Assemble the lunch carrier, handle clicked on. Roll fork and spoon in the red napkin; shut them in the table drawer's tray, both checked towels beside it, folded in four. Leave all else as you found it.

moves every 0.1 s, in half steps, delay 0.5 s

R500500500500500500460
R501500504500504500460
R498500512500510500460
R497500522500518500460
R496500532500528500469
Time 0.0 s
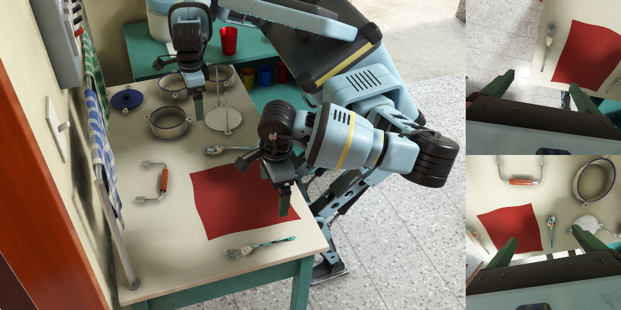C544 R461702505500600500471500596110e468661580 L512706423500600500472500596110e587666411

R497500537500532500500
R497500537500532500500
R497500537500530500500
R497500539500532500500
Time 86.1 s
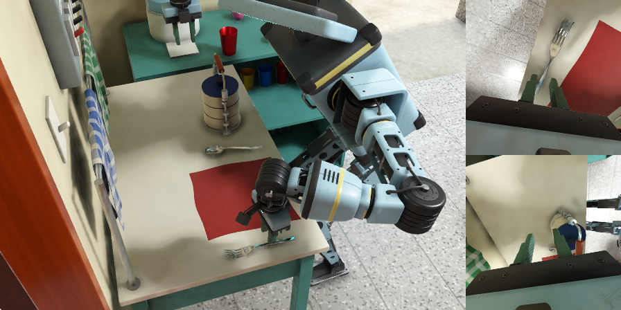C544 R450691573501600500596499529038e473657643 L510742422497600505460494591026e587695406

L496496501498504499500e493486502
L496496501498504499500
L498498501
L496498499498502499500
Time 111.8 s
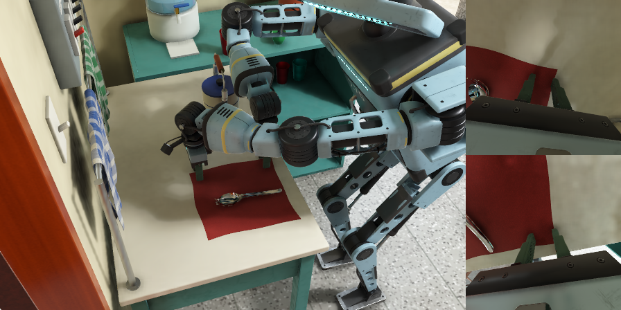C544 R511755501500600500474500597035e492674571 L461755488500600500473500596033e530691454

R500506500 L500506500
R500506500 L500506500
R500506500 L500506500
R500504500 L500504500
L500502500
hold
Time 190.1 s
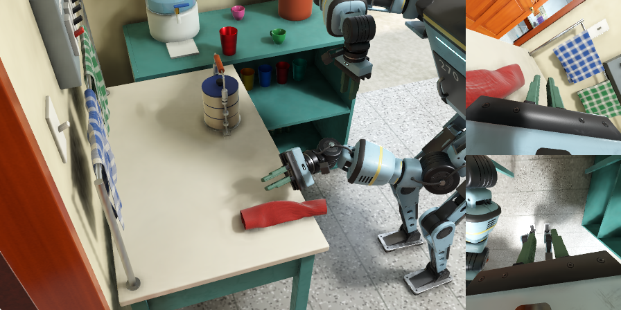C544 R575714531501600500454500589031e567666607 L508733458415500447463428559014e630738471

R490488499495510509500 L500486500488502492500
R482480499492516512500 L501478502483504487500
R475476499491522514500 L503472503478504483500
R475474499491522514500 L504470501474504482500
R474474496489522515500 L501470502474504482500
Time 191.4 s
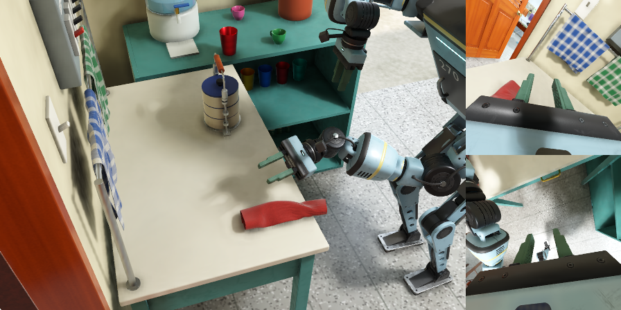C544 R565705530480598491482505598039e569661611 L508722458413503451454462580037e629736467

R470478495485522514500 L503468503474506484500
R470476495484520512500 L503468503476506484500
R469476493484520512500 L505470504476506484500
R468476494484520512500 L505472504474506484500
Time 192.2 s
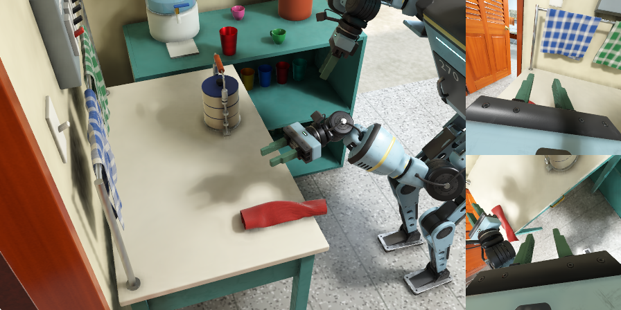C544 R552694528456588481511526596039e570657614 L510709460411508456456508590037e626730457

R467478492480518511500 L505470504473506485500
R467478492479518513500 L505470504473508485500e492470472
R467482492479518513500 L505470504474508484500
R467482492480516511500 L505470504474508484500
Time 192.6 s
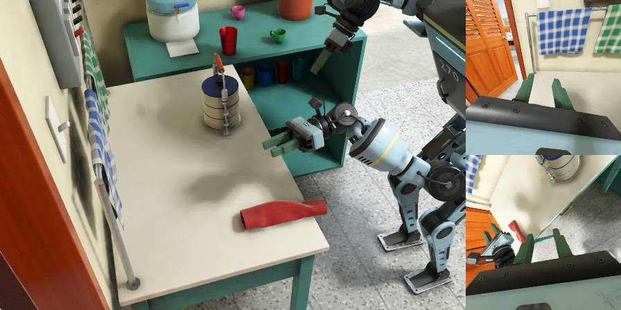C544 R546689527446582478521538590039e570657615 L511703460410510458462528588037e624726452

R467480492480514511500 L507470504475508486500
R467478492478516512500 L507470504475508486500
R465480491478516512500 L507470504473508485500
R465482491478514510500 L507470504473508485500
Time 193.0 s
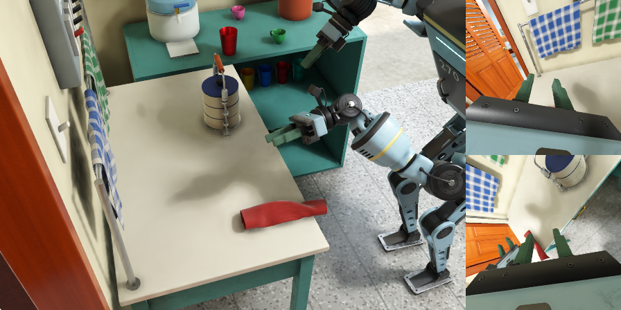C544 R538684525435572475529554579039e570657615 L512696461409512460472552580037e623721447

R466482489478512510500 L506472506473508485500
R465482491478512512500 L506470506472508487500
R465484491478512512500 L507470504472508487500
R466484489478512512500 L507470504473508485500
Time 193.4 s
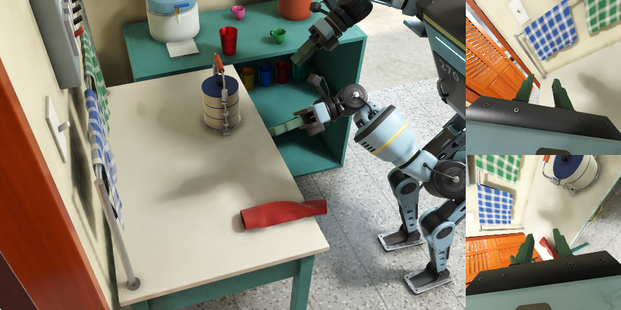C544 R530680524426562473533568565039e570658614 L514690462408514463483570569037e621715443

R464482489478512512500 L507470504473508485500e495460482
R464484489476512511500 L507472504472508487500e498460480
R463486491476510511500 L509470505472510487500
R466484489476508511500 L508472507472510487500
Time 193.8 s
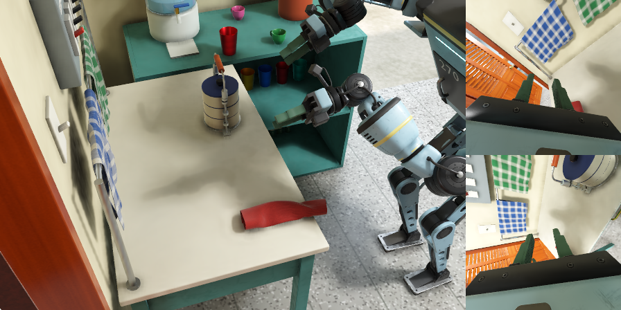C544 R523676522419551471533581549039e569661613 L515683463407516466495584553037e620708439

R464484489476508511500 L509470505472510487500
R464486489476508509500 L508472507474510488500
R471490491481506509500 L507476504480508492500
R481492494488504507500 L505484504485504493500
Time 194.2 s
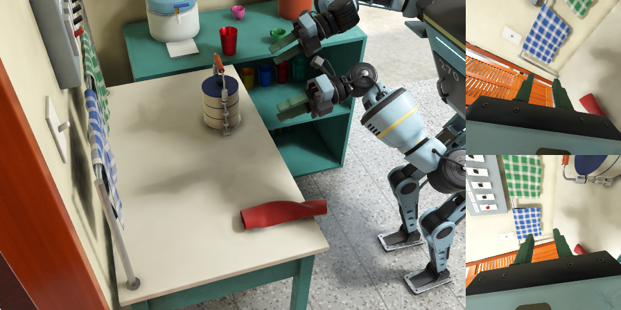C544 R515672520412538471529590531039e568664611 L517677464407518468506594534037e619700435

R489496496493502504500 L502492501493502496500
R496498499
hold
L500498500
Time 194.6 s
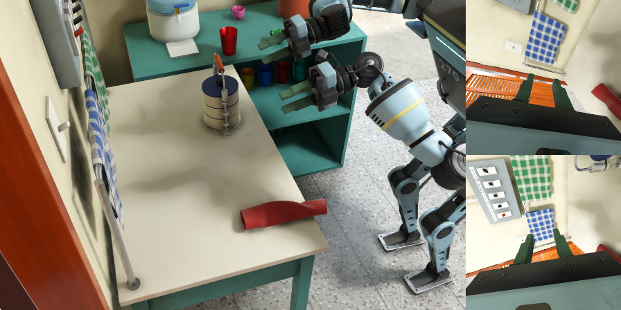C544 R507669517408526471523596513039e567668608 L519670466407520471517598513037e619693432

hold
hold
B503500500
B510502500
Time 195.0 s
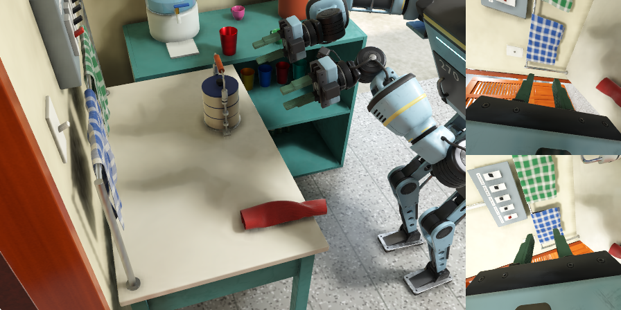C544 R504668516406521471520598506039e567670607 L519668466407521471520598506037e618690432

B520504500
B531506500
B540508500
B548510500
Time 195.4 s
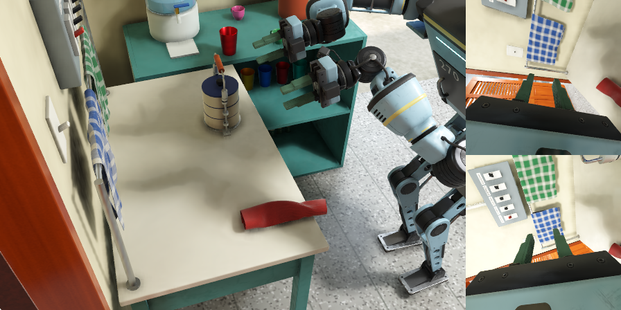C544 R504668516406521471520598506039e567670607 L519668466407521471520598506037e618690432

B555512500
B560512501
B563513501
B565513500
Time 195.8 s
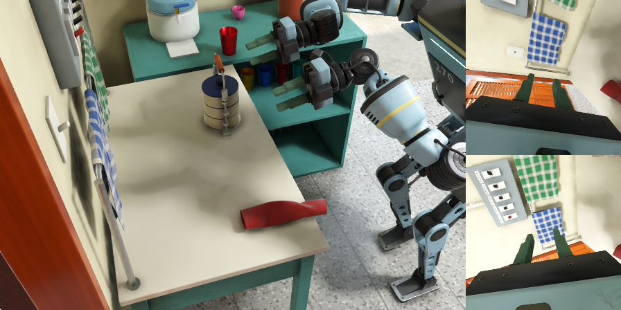C544 R498667513406520471520598506039e560670603 L513668463406521471520598506037e611690428

B565513500
B563513500
B559512500
B554511500
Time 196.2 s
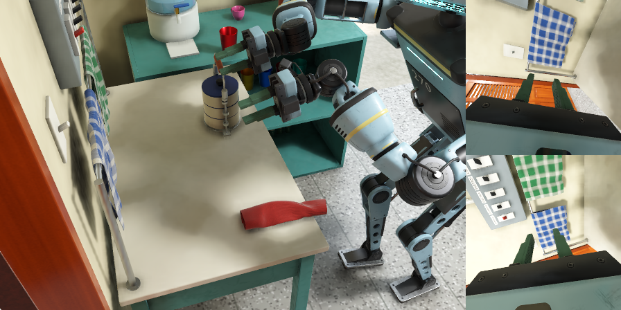C544 R476668501407521471520598506039e539670592 L491668451407521471520598506037e590690417

L503498503 B547510501
B539508501
B530506500
B520504500
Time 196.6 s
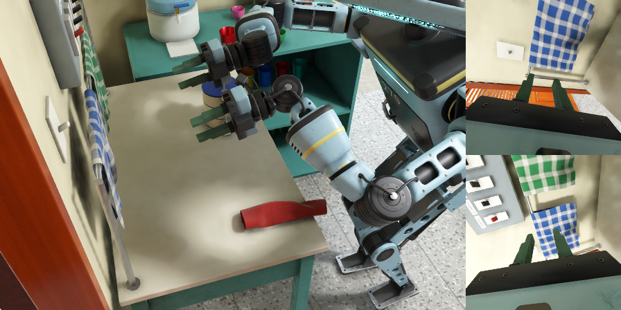C544 R450668487407521471520598506039e513670578 L466668437407521471520598506037e565690403

B510502500
hold
hold
hold
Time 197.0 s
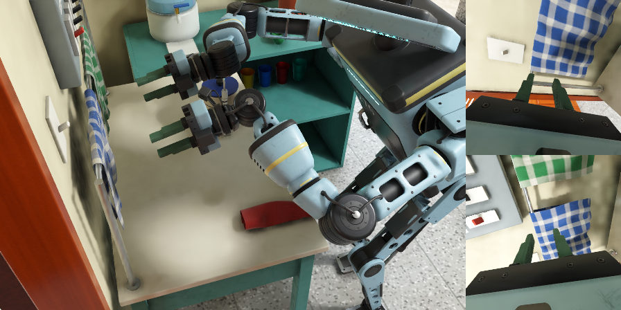C544 R431668476407521471520598506039e494670567 L447669426407521471520598507037e546690392

hold
hold
hold
hold
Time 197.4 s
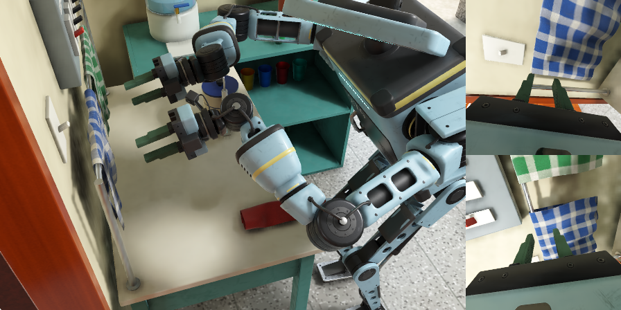C544 R426668474407521471520598506039e489670564 L442668423407521471520598507037e541690389

R492500498 L492498498
R483498495 L482498497
R473498492 L470496495
R467496490 L462494493
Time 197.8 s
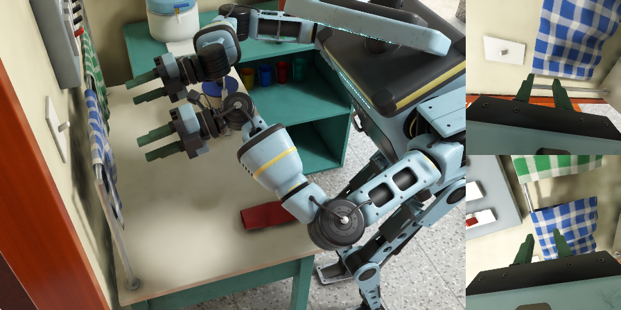C544 R427668474407521471520598506039e490670565 L442668424407521471520598506037e541690390

R464496489 L461494492
R462496488 L463494491
R464498489 L462494493500502500500
R466498489500502500500 L462494493
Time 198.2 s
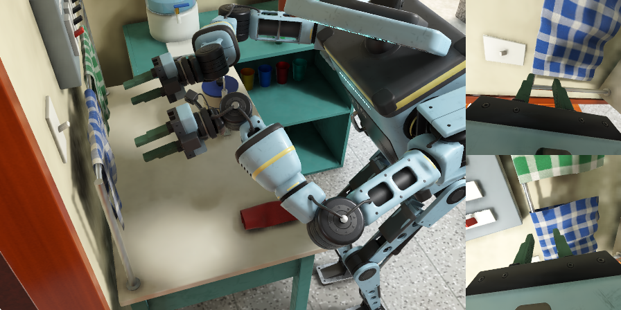C544 R425668473407521471520598506039e489670564 L440668423407521471520598507037e541690390

R471498493 L469496493
R479498494 L478496495
L490498497
hold
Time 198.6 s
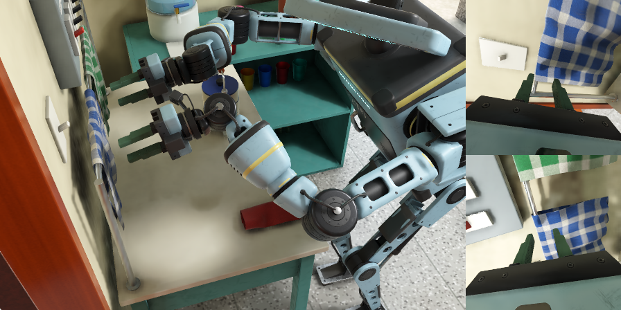C544 R418667471407521471520598506039e489670560 L433667422407521471520598506037e538688394

R500498500 L500500500
hold
hold
R496502499 L498500501
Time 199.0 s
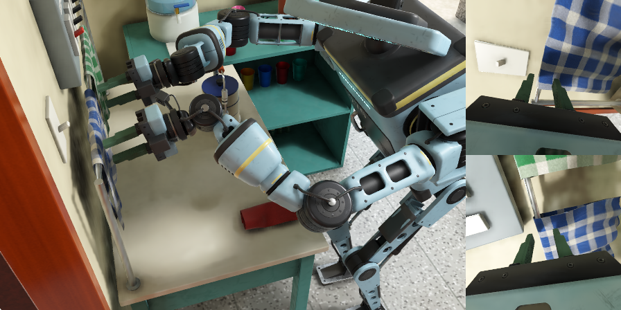C544 R410667469406521472520598506039e489669555 L425666420406521472520598506037e536685398

R494502498 L496500501
R490504497 L494502498
R489504496 L493502496
R489502496 L492502498
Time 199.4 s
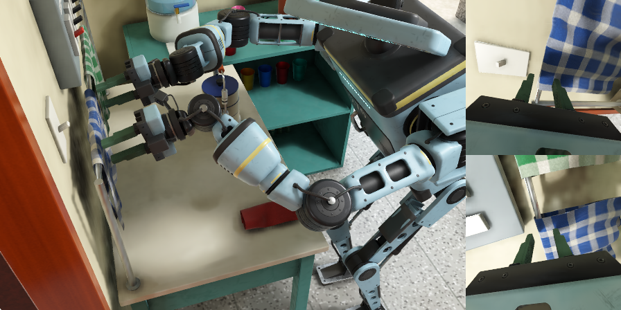C544 R410666469406521472520598506039e489669555 L425666420406521472520598506037e536685398

R490502497 L492500498
R490502497 L494502498
R490502497 L494502498
R490502497 L492502498
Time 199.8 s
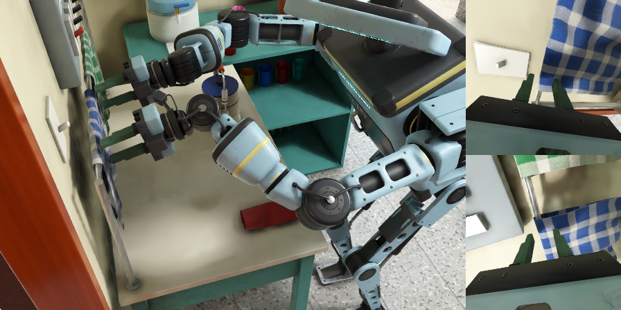C544 R409667469406521472520598506039e489670554 L424666420406521472520598506037e535685398

R489502496 L492502498
R489502496 L494502498
R490502497 L494502498
R490504499 L492502498
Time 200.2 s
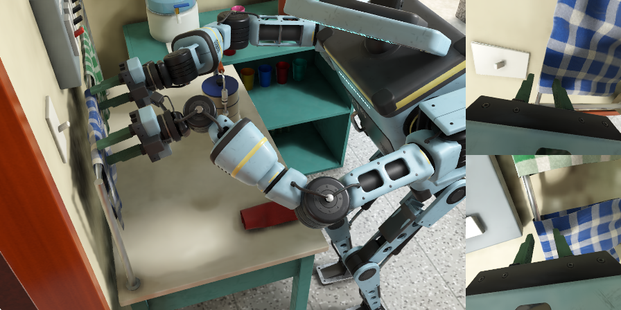C544 R407667468406521472520598506039e489670553 L422666419406521472520598506037e535685399

R489504496 L492502500
R489502496 L494502498
R490502497 L494500498
R490502497 L492500498
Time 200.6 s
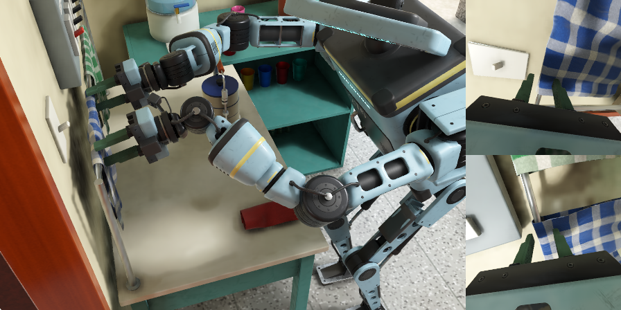C544 R404668467406521472520598506039e489670551 L421667419406521472520598506037e534684400

R490502497 L492502498
R490502497 L494502498
R492502498 L496502499498500501500
R496500499500498500500
